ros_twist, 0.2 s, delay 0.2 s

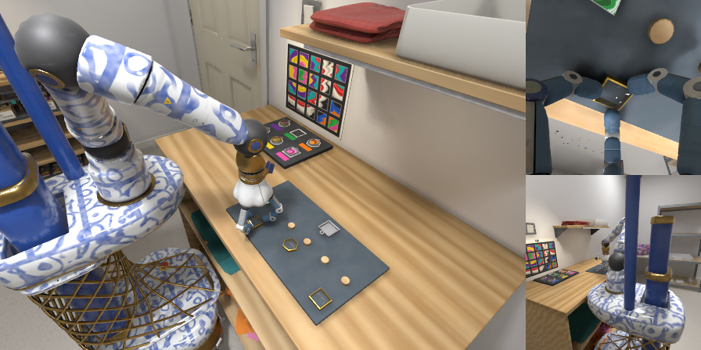R 304 -310 13, 0 -1 -100, 1 -100 1, 32, tips 0 -21 131, 22 11 133, -23 12 133. Base. Camera 66 -732 556, 42 66 -63, 84 -55 -2

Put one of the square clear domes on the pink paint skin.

twist: {linear: {x: 0.073, y: 0.071, z: 0.101}, angular: {x: 0.00, y: 0.00, z: 0.00}}
gripper: {position: 0.017}
thumb: {thumb_x: 0.000, thumb_y: 0.000, thumb_z: 0.000}
index: {index_x: 0.000, index_y: 0.000, index_z: 0.000}
middle: {middle_x: 0.000, middle_y: 0.000, middle_z: 0.000}
cmd_vel: {linear: {x: 0.000, y: 0.000}, angular: {z: 0.00}}
